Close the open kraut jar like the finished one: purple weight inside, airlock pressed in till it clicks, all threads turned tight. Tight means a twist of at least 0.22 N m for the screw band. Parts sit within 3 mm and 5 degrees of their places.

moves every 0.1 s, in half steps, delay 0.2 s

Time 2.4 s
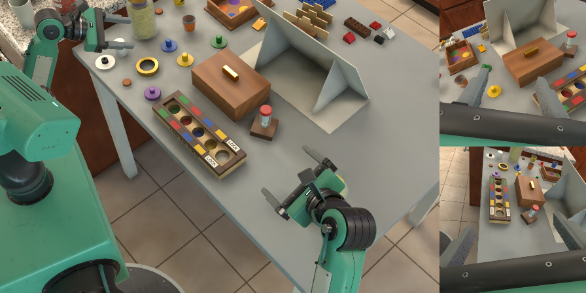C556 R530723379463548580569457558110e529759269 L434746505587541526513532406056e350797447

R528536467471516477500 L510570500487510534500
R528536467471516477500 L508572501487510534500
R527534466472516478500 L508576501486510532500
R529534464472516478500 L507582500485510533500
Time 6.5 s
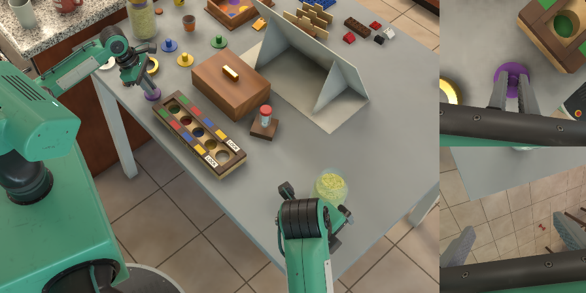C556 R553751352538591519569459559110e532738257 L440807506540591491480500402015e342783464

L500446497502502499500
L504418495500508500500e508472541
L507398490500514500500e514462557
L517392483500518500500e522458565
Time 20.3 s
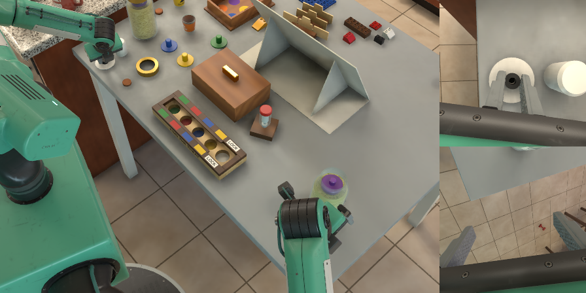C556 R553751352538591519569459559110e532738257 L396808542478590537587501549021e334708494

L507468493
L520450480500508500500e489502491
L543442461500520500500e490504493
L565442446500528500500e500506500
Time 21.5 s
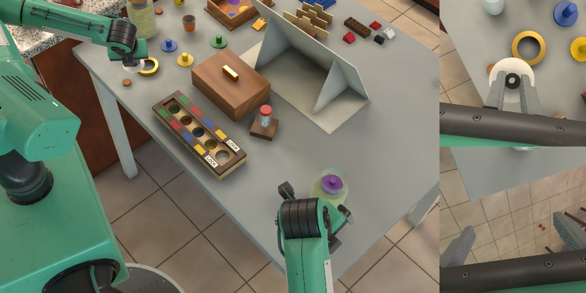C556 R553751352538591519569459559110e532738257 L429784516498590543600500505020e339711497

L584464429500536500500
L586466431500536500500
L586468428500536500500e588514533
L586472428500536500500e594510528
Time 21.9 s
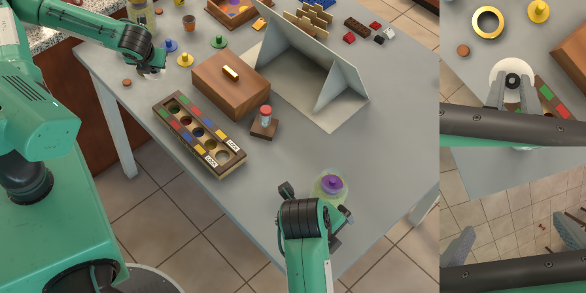C556 R553751352538591519569459559110e532738257 L448777501509590542598500478020e352714504

L586472428499534498500e598510523
L585476426499534498500e602510518
L585476426500534500500
L586478425500534500500
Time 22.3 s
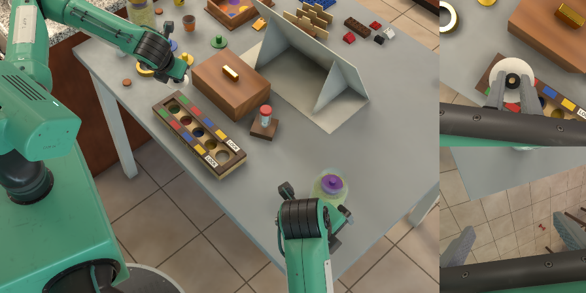C556 R553751352538591519569459559110e532738257 L466771486519590538589500454020e371717510

L588480427500532500500
L586480425499532498500
L585482426499530498500
L585484426500530497500e604496484
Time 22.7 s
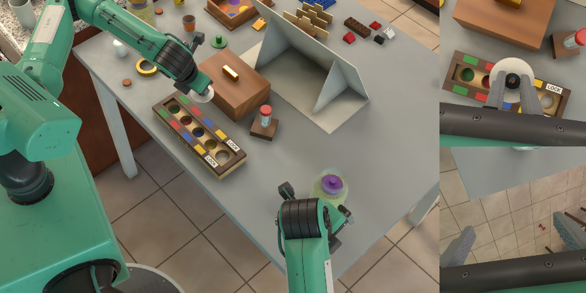C556 R553751352538591519569459559110e532738257 L485767470527591532575501434020e394719511

L586486425502532499500
L587486422500532500500
L585486423499532498500
L584488425499534498500
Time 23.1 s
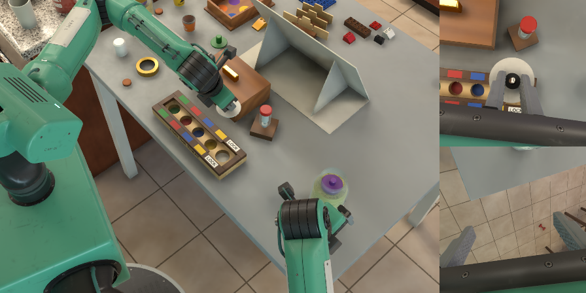C556 R553751352538591519569459559110e532738257 L503764455534590525558501419020e416718508

L585488423499534498500
L585486426500534500500
L585486426500534500500
L584488425499534498500
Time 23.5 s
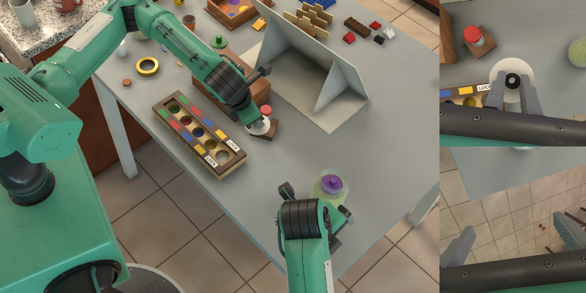C556 R553751352538591519569459559110e532738257 L519762440539591517540500408020e436718500

L584488425499534498500e573490447
L582488426499534498500e567490446
L577488432500532497500
L565490440500526497500
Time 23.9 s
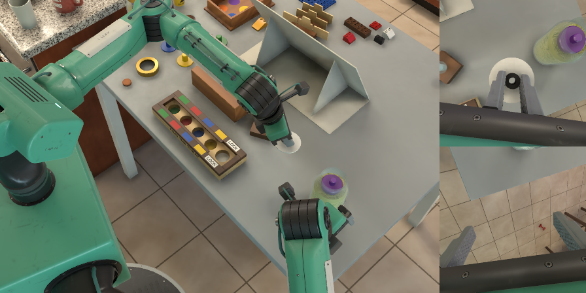C556 R554751352538591519569459559110e532738257 L540759423542591505513500401020e453717490

L547492459499518498500
L527494476499512498500
L509496491
L500496500500502500500
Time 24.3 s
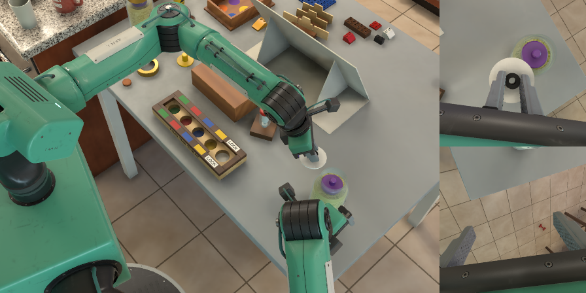C556 R554751352538591519569459559110e532738257 L553758411543590498496500400020e464716479

hold
hold
L511500487
L527504473
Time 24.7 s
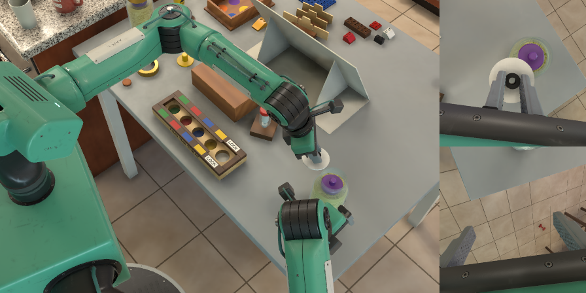C556 R553751352538591519569459559110e532738257 L554758411543590497494500400020e465716478

L542506462
L545506460
L534510468
L519516482
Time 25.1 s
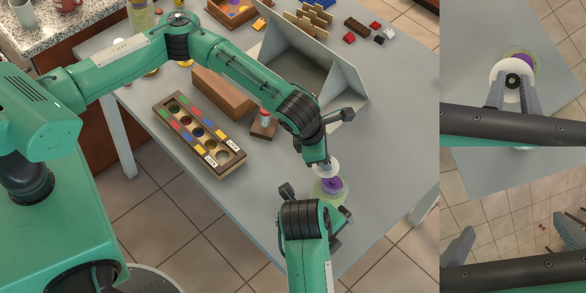C556 R553751352538591519569459559110e532738257 L561759405542591497494500400020e470716473

L505522494
L500524500
L498522501
L497514500
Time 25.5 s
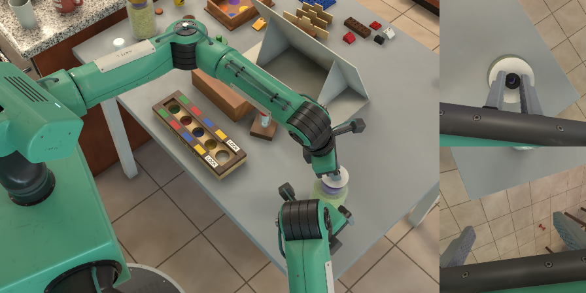C556 R553751352538591519569459559110e532738257 L565763401542591497494500400020e474718467

L497506500
L496502501
hold
hold
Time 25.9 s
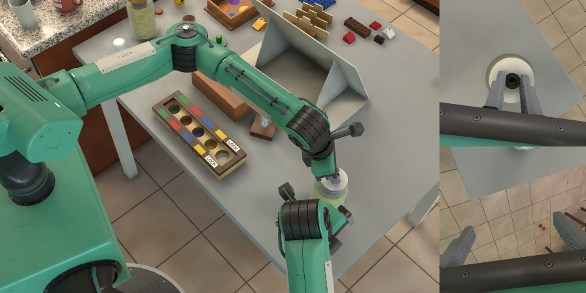C556 R553751352538591519569459559110e532738257 L565766401543590498494500400020e474720467

L498498501
hold
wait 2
L496498501500500500514
hold
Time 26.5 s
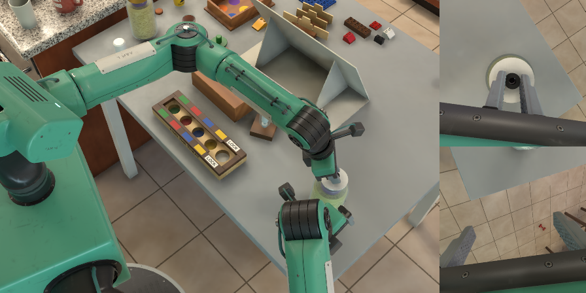C556 R553751352538591519569459559110e532738257 L565766401543590498494500400020e474720466

hold
hold
hold
R499504506502502503500 L497482502
R499514513509502509500 L495462504
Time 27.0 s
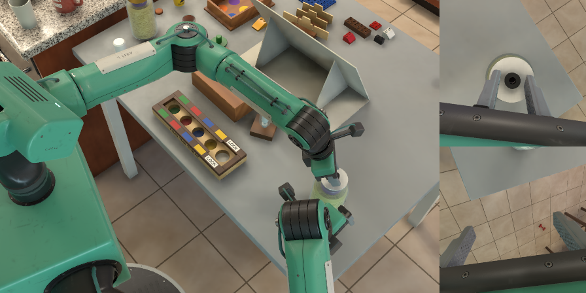C556 R553751352538591519569459559110e532738257 L565766401542591498494500400034e474720467

R504528522519502516500 L482456516497492500500
R507542530525504521500 L463468534496484501500
R509550536528504524500 L442486557494474502500
R509550540529504523500 L428498574494466505540
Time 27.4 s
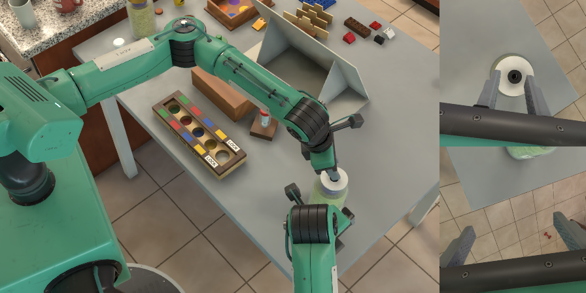C556 R555755355531591527573459554110e531740256 L563759403542591498498499400034e473717468

R511548539529504523500 L421506582492462506540
R510546537530504525500 L418508581491462504540
R510542537530504525500 L418510581492462503528
R511538536530504525500 L418510581494462505500e431506558
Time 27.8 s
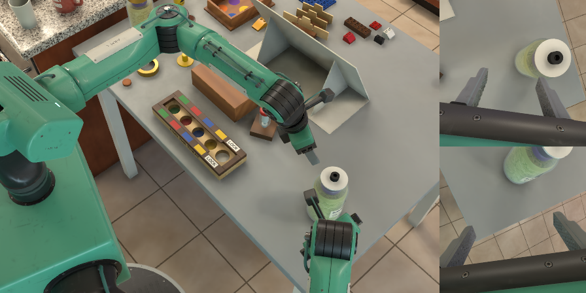C556 R557766363515588545582463544110e527749254 L548759418540592503522494403079e463718480

R511536536530504525500 L417510583492462506500e425502557
R510534535530504525500 L418510581491462504500
R509532533530504525500 L417510583492462506500
R511528532529504523500 L418508581492462506500
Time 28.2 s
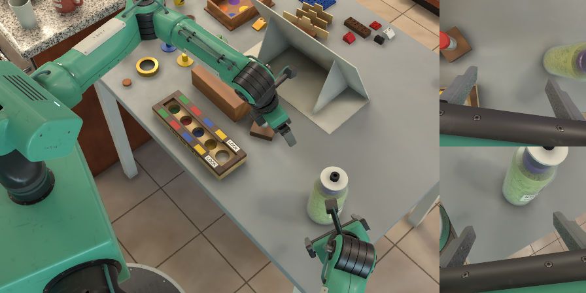C556 R560774369503579561589470535110e523757254 L534761433537593508544490411097e447719494

R509524530529504523500 L419508579492462506500
R509522530529504526500 L419508579491462504500
R509518530529504526500 L420508577492464503500
R511516529529506523500 L420508580494464505500
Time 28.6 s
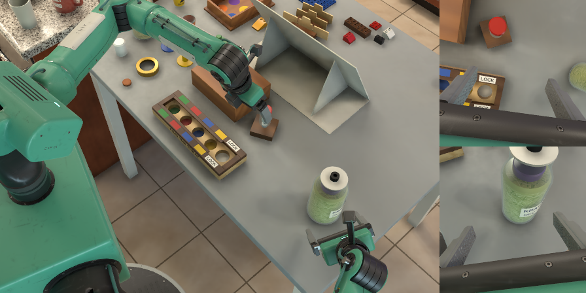C556 R563781377491561578595481526110e519766257 L515763452530595512570486430097e429721504

R510512525528506522500 L420508580492464506500
R509510523526504523500 L419508579492464506500e404492518
R507506520521502519500 L419510576494464505500e403490513
R506504515517502513500 L419512576494466505500e406492506
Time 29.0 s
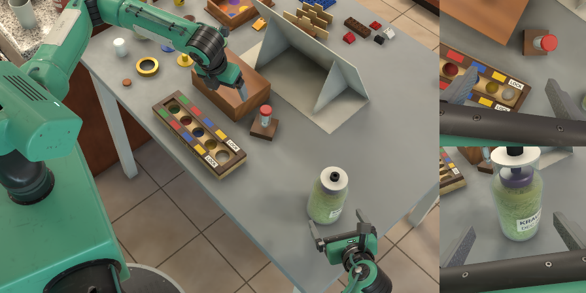C556 R565785383484541590598494520110e515775263 L498765470524596513587485452097e408722510

R503502508509502506500 L420514577492466503500e402494502
L420516577492464503500
L421522575494464505500
L422524573494464505500
